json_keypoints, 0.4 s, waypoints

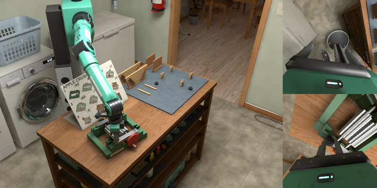R 168 -962 107, 0 0 -100, 20 98 0, 29. L 352 278 429, -1 0 -100, 0 -100 0, 110. Base. Camera 69 -2018 1138, 18 80 -58, 98 -22 0
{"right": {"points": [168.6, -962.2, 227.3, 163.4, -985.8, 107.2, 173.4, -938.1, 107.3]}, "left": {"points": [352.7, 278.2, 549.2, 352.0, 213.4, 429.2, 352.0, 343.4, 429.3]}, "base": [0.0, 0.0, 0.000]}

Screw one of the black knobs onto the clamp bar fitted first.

{"right": {"points": [168.0, -962.6, 227.2, 146.3, -985.8, 107.1, 189.5, -938.9, 107.2]}, "left": {"points": [352.0, 278.4, 549.2, 352.0, 213.7, 429.1, 351.9, 343.7, 429.3]}}
